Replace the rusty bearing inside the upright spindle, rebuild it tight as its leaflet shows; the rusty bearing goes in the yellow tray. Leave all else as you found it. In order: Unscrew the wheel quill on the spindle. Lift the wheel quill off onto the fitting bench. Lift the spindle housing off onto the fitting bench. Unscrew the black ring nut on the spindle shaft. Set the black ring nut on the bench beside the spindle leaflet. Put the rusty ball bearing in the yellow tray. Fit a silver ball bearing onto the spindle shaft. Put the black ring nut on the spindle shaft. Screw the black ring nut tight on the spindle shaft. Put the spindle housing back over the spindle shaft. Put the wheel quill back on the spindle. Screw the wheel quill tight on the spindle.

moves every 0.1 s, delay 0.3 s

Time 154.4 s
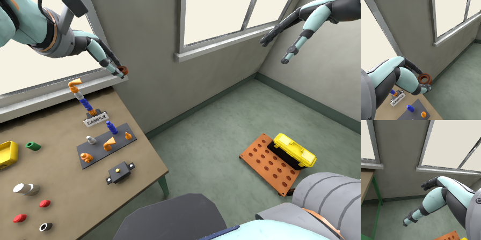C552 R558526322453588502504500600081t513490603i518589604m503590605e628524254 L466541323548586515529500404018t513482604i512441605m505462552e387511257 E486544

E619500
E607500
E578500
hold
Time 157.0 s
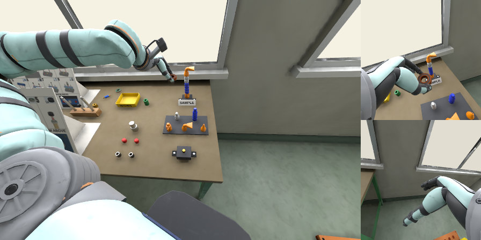C551 R605526262465588532567500574081t513490603i518589604m503590605e614524166 L484562352550586507514500401018t514482604i513441605m505462552e393522303 E527544

L458520522500486500500
L458520522500486500500
L458521522500486501500
L459521521500487501500
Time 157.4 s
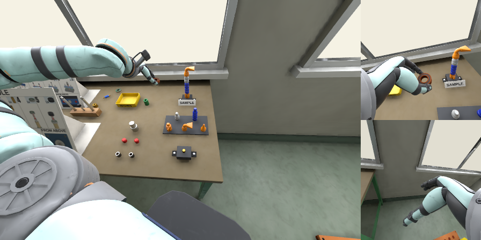C551 R605526262465588532567500574081t513490603i518589604m503590605e614524166 L465571363548586517534500406018t514482604i513441605m505462552e388524296 E527544

L459522521501487500500
L459523521501486500500
L460523521500486501500
L461524521500486501500
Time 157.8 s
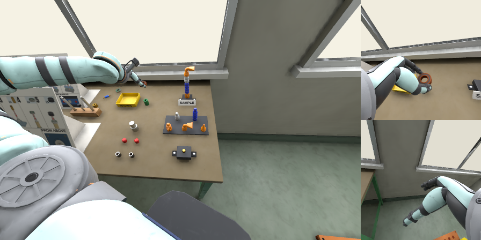C551 R605526262465588532567500574081t513490603i518589604m503590605e614524166 L447581374543586526552500414018t514482604i513441605m505462552e386524294 E527544

L462526521501486500500
L463527520501487500500
L468528517500488500500
L475527514500489500500e510510518
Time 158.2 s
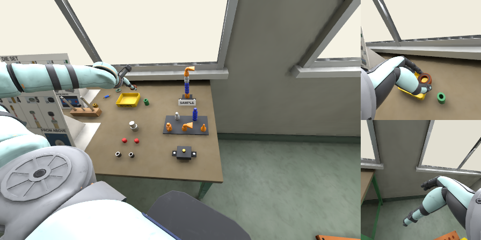C551 R605526262465588532567500574081t513490603i518589604m503590605e614524166 L429593384537586534568500427018t514482604i513441605m505462552e388527298 E527544

L484522508501492501500e509507515
L493514504501494501500
L498507501
hold
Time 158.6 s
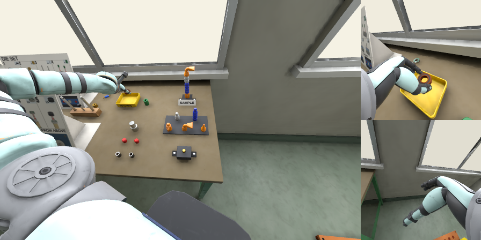C551 R605526262465588532567500574081t513490603i518589604m503590605e615524166 L416605392531586540580500440018t514482604i513441605m505462552e391531304 E527544

hold
hold
hold
hold
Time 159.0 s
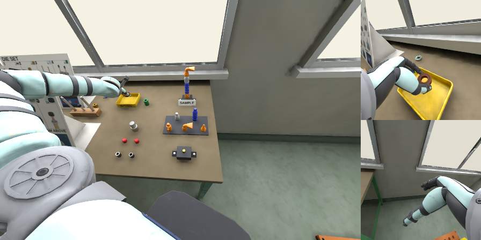C551 R605526262465588532567500574081t513490603i518589604m503590605e614524166 L415609393528586542582501443018t514482604i513441605m505462552e392532305 E527544

hold
hold
hold
L501498498
L502498498
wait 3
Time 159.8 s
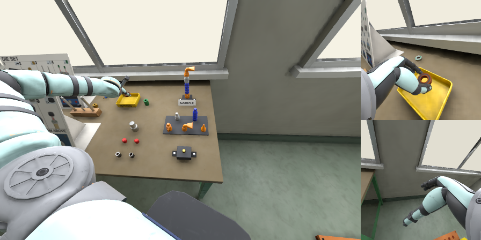C551 R605526262465588532567500574081t513490603i518589604m503590605e614524166 L415609392528586542582501443018t514482604i513441605m505462552e392532305 E527544

L500506499
L500514499
L500518499
L500518499t500487497
L500513499
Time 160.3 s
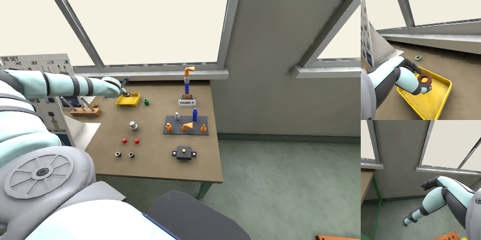C551 R605526262465588532567500574081t513490603i518589604m503590605e614524166 L416611392528586542582501443018t514482604i513441605m505462552e393533307 E527544

L500506499t500490498i501509498
L500502498t500497500i500503500
Lt500501500i500499500
Lt500502500i500499500
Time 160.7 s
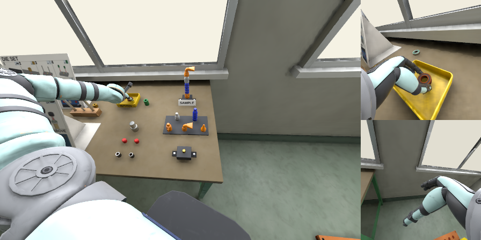C551 R605526262465588532567500574081t513490603i518589604m503590605e614524166 L415618392528586541582501443018t513482604i513441605m505462552e394536309 E527544

Lt500502500i500498500
Lt500503500i500498500
Lt500506500i500494500m500500502
Lt499507500i500493500m500501505
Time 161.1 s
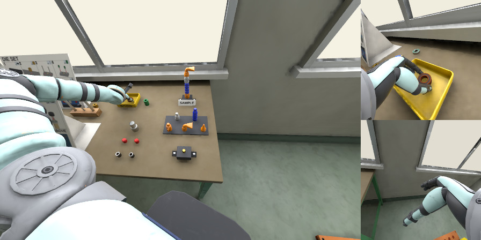C551 R605526262465588532567500574081t513490603i518589604m503590605e614524166 L415619392528586542582501443021t514483604i513439606m505462552e394536309 E527544

Lt499506500i500493500m500500506
Lt499504500m500500505
Li500499500m500500505
L500498499t498502500i500501500m500501504
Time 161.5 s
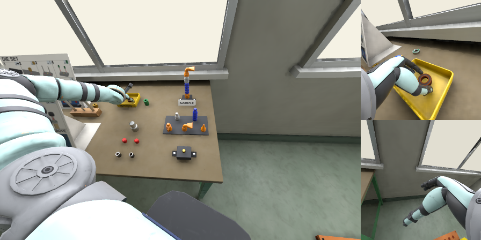C551 R605526262465588532567500574081t513490603i518589604m503590605e614524166 L415619392528586542582501443028t514488605i513433606m505463555e394536309 E527544

Li500502500m500501503
hold
Lm500500501
Lt499500500
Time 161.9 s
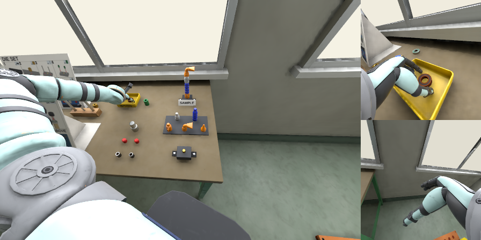C551 R605526262465588532567500574081t513490603i518589604m503590605e614524166 L416619392528586541582501443031t513491605i513432606m505464562e394536309 E527544

Lt499499500
L500497499
L500491499
L500484500i500498500
L499480500t501500500
L498478500500499500500
L492482506500497499500
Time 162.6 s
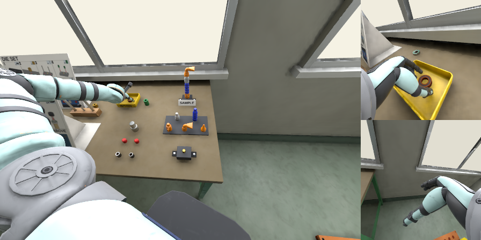C551 R605526262465588532567500574081t513490603i518589604m503590605e614524166 L416615392528586541582501443030t512490605i513432606m505463562e393535308 E527544

L483488515500494500500
L475494523500491500500
L468498529500489500500
L464501532500488500500e519511521
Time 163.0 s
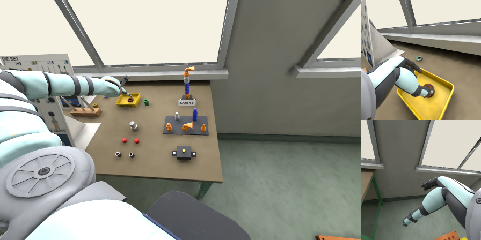C551 R605526262465588532567500574081t513490603i518589604m503590605e614524166 L412609396527586543585500447031t513490605i513431606m505463562e393533307 E527544

L464502532500487500500
L467504529501488501500
L472507524501490501500
L480507516501492501500
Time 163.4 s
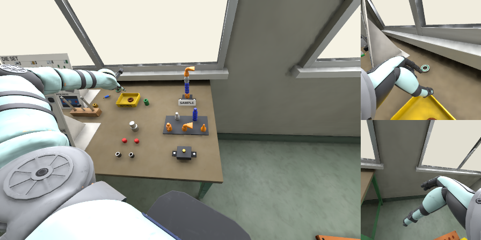C551 R605526262465588532567500574081t513490603i518589604m503590605e615524166 L397609410520587546593499462031t513490605i513431606m505463562e400538315 E527544

L489507509501495501500
L495504503
hold
hold
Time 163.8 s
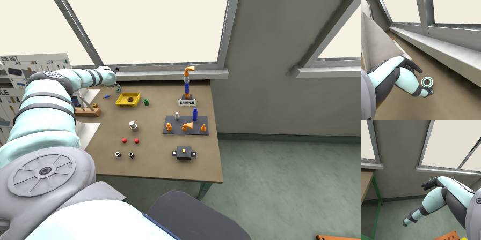C551 R605526262465588532567500574081t513490603i518589604m503590605e614524165 L388613418514587548596499473031t513490605i513431606m505463562e408547321 E527544

L500499499500499500500
hold
hold
hold
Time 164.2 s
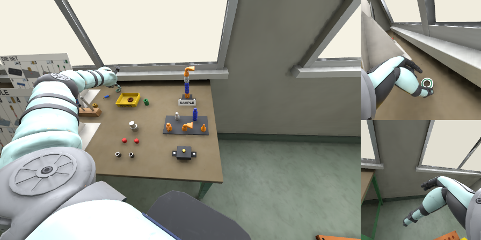C551 R605526262465588532567500574081t513490603i518589604m503590605e614524166 L387613418513586548597500474031t513490605i513431606m505463562e409548322 E527544

hold
L502501499
L503505500
L502508500
L501510500t500497500i500502500
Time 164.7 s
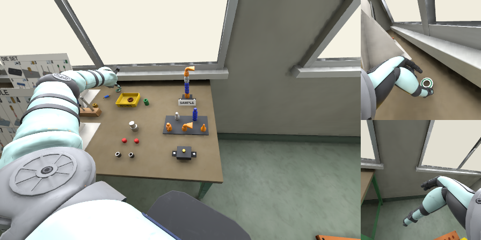C551 R605526262465588532567500574081t513490603i518589604m503590605e614524166 L387614418513587548597500474031t513490605i513431606m505463562e409548322 E527544

L500509499t500492500i500508500
L500506498t500499500i500503500
L500502499t500494499i500505499m500500499
Lt501489498i501509498m500500497
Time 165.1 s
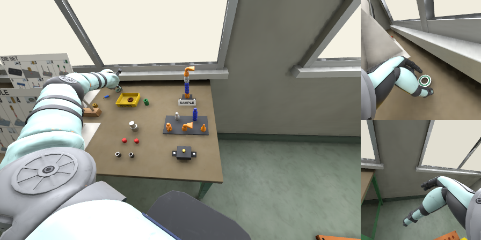C551 R605526262465588532567500574081t513490603i518589604m503590605e614524166 L388618419513587548597500474030t513489605i513431606m505463562e411552323 E527544

Lt501486498i501512498
Lt500488498i501511498m500500497
Lt500491499i501509499m500500497
Lt500490498i501510498
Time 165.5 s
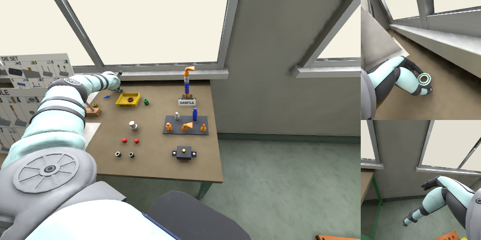C551 R605526262465588532567500574081t513490603i518589604m503590605e614524166 L388620419513586548597500474019t514482604i513439605m505463561e411553324 E527544

L500498498m500500497
L500491498500501500500t500488498i501511498
L502482498500502500500t500490498i501509498m500500497
L510473492500505500500t500494499i500506499
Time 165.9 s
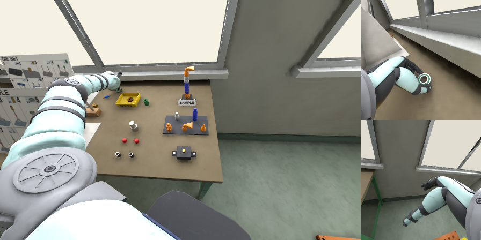C551 R605526262465588532567500574081t513490603i518589604m503590605e614524166 L388620419513587548597500474018t514481604i513439605m505463557e411552323 E527544

L520469485500509500500t500496499i500505499m500499498
L530467479500512500500t500495499m500499500
L536468475500514500500t500493499i500507499
L539470473500515500500t501491499i501508499m500500499
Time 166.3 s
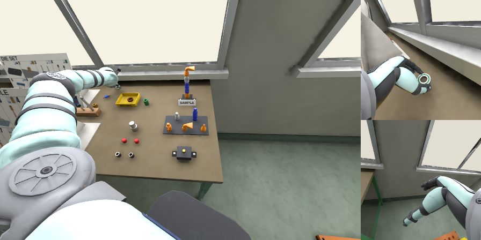C551 R605526262465588532567500574081t513490603i518589604m503590605e614524165 L393610416516587547594500467018t513482604i513439605m505463554e404542319 E527544

L541471473500515499500t501490498i501509498
L542473473499514499500t501489498i502511498
L542474473499514499500t501488498i502512498
L542475472499515499500
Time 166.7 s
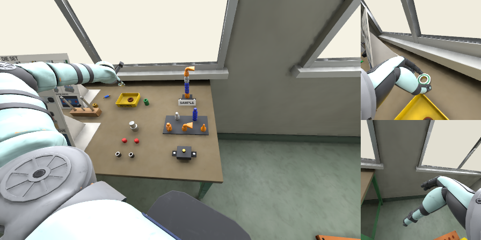C551 R605526262465588532567500574081t513490603i518589604m503590605e614524166 L409597405525586544585501448018t513481604i513439605m505462554e395532309 E527544

L542475472499515500500
L542476472500515500500
L542476472500515499500
L542477472499514499500
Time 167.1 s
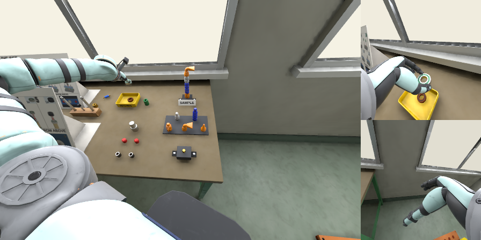C551 R605526262465588532567500574081t513490603i518589604m503590605e614524166 L428587393534587537573501431018t513481605i514439605m505463553e390527301 E527544

L543477472499514500500
L543478472499515500500
L543478472499515499500
L544478472500515499500
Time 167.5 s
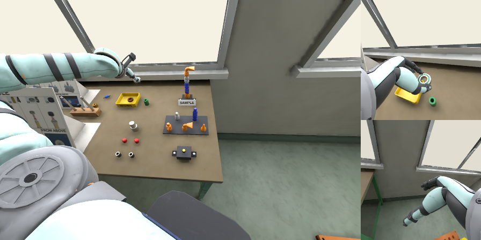C551 R605526262465588532567500574081t513490603i518589604m503590605e614524166 L446577380541587529557501418018t513481605i514439605m505463553e389525298 E527544

L544478472500515499500
L543479472499514500500
L544479472499514500500e511493512
L544479472500515499500
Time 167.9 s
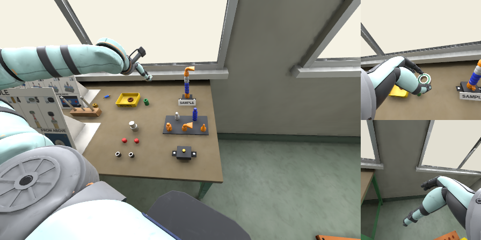C551 R605526262465588532567500574081t513490603i518589604m503590605e614524166 L465568368546586519537501407018t513481605i514439605m505463553e390524299 E527544

L543478471500515499500
L543480471499514500500
L543480472500514500500
L544480472500514499500
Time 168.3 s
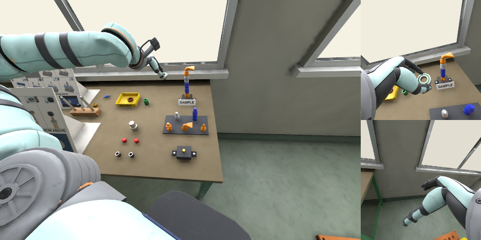C551 R605526262465588532567500574081t513490603i518589604m503590605e614524166 L485560355549587509517501401018t513481605i514439605m505463553e395521305 E527544

L544480472500515499500
L543481472500515500500
L543481472499514500500
L544481471499514499500
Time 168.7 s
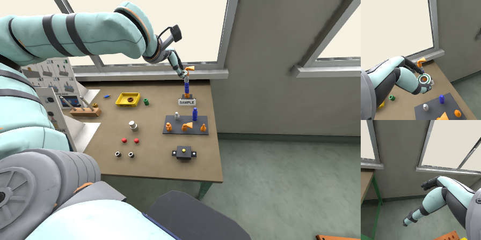C551 R605526262465588532567500574081t513490603i518589604m503590605e614524166 L504551343550587498495501400018t513481605i514439605m505463553e406517313 E527544

L543482472500514499500
L539484474500513499500
L535487476500511499500e531490507
L526491482500508499500
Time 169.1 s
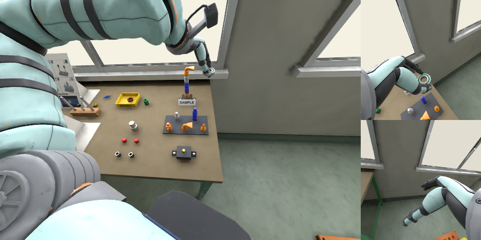C551 R605526262465588532567500574081t513490603i518589604m503590605e614524166 L523544330548587487474500403018t513481605i514439605m505463553e422512320 E527544

L516495489500506499500t502489497i500512497
L507498495
Lt502493498i500508498
Lt501496499i501504499
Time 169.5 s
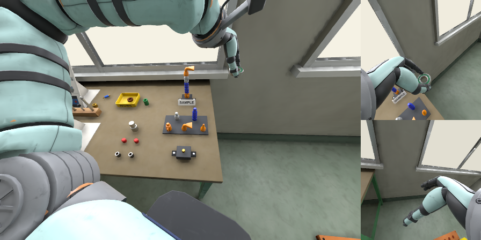C551 R605526262465588532567500574081t513490603i518589604m503590605e614524166 L535541322546587481461500408018t513481605i513439605m505463553e432508322 E527544

Lt500495499m500500501
Lm500500502
hold
hold
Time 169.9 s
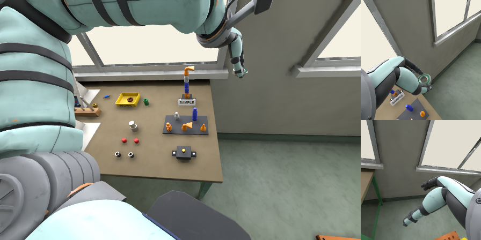C551 R605526262465588532567500574081t513490603i518589604m503590605e614524166 L536541321546587480461500408019t514482604i513439605m505463553e433509322 E527544

hold
L498498499
L497499499
hold
hold
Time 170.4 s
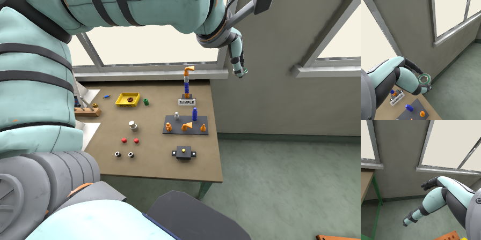C551 R605526262465588532567500574081t513490603i518589604m503590605e614524166 L536540321546587480461500408019t514482604i513439605m505463555e433509322 E527544

L498498500
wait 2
B499504501
B496511504
B494519506
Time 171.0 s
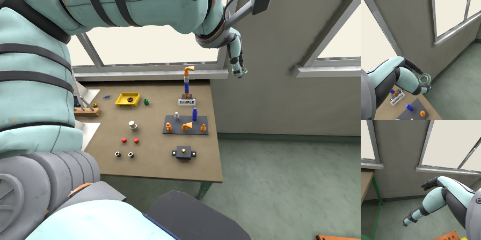C551 R605526262465588532567500574081t513490603i518589604m503590605e614524166 L536541321546587480461500408019t514482604i513439605m505463555e432509322 E527544

B491527508
B489535511
B487541513
Lt499495499 B484547515
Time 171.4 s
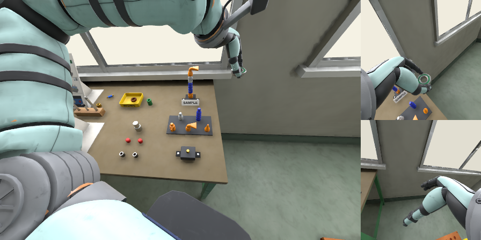C551 R604526262465588532567500574081t513490603i518589604m503590605e612524166 L535541322546587480461500408019t514482604i513439605m505463555e430509322 E527544

B482553517
B481557519
B480560520
B479563520
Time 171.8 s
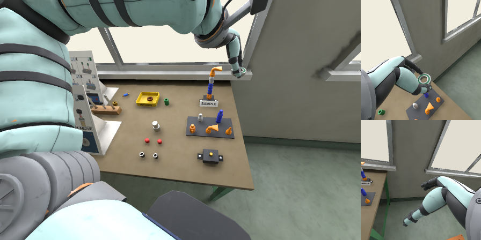C551 R604526262465588532567500574081t513490603i518589604m503590605e613524166 L535541321546587480461500408019t513482604i513439605m505463555e431509322 E527544

B478566520
B478566521
B478565521
B478564521
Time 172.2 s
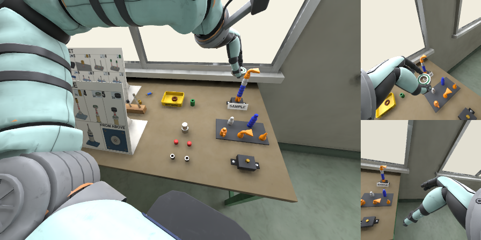C551 R605526262465588532567500574081t513490603i518589604m503590605e614524166 L535541321546587480461500408019t513482604i513439605m505463555e432509322 E527544

B479562520
B480560519
B482555518
B484550516
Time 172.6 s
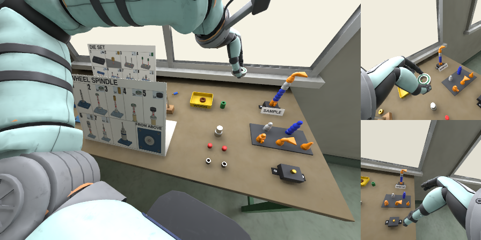C551 R605526262465588532567500574081t513490603i518589604m503590605e614524166 L536541321546586480461500408019t513482604i513439605m505463555e433509322 E527544

B486544514
B488537512
B490530510
B492523507
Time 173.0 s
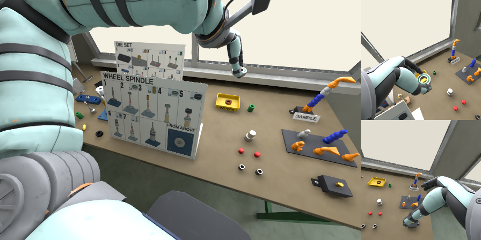C551 R605526262465588532567500574081t513490603i518589604m503590605e615524165 L536541321546586480461500408019t513482604i513439605m505463555e434509322 E527544

B495516505
B498508502
B499504501
B500508502
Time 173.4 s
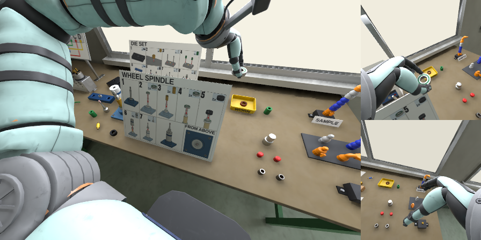C551 R605526262465588532567500574081t513490603i518589604m503590605e615524166 L536541321546586480461500408019t513482604i513439605m505463555e434509322 E527544

B500515503
B500523505
B500531507
B499538508
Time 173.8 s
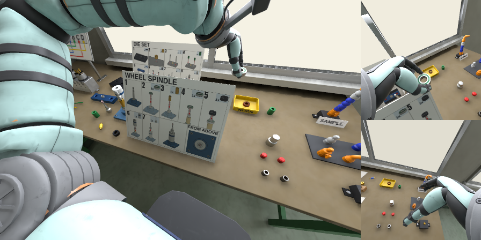C551 R605527262464588532567501574081t513490603i518589604m503590605e612524167 L535541322546587481461500408019t513482604i513439605m505463555e430509323 E527544

B499544509
B499550511
B499555512
B499559513
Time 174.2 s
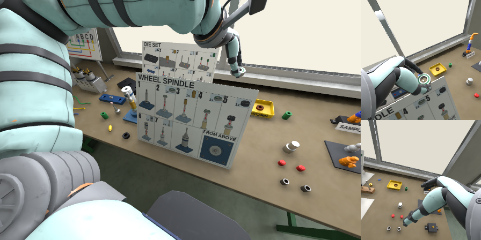C551 R604526262465588532567500574081t513490603i518589604m503590605e614523166 L535541322546586480461500408019t513482604i513439605m505463555e432509322 E527544

B499563514
B498566515
B498569515
B499570515
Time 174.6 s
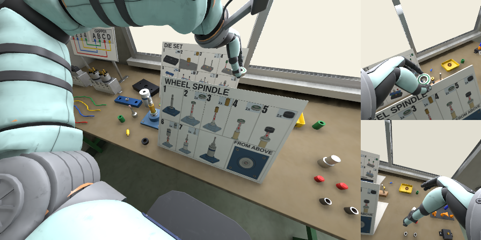C551 R605526262465588532567500574081t513490603i518589604m503590605e613524166 L535541322546587480461500408019t513482604i513439605m505463555e431509322 E527544

Lt501495500 B499571516
B498570516
B498569515
B499567514
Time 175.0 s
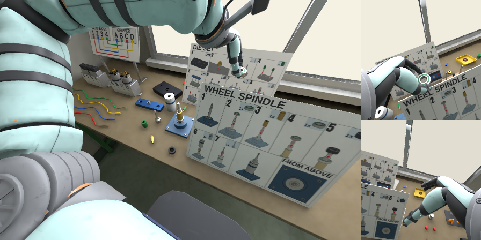C551 R605526262465588532567500574081t513490603i518589604m503590605e614524166 L535541321546587480461500408019t513482604i513439605m505463555e432509322 E527544

B499564514
B498560513
B499556512
B499551511
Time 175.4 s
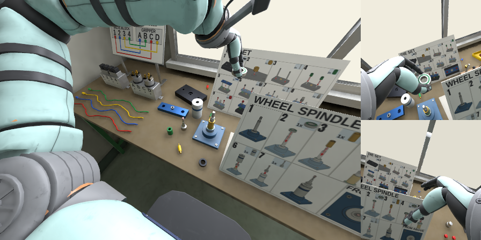C551 R605526262465588532567500574081t513490603i518589604m503590605e615524165 L536541321546586480461500408019t513482605i513439605m505463555e433509322 E527544

B499545510
B499539509
B500532507
B500525505
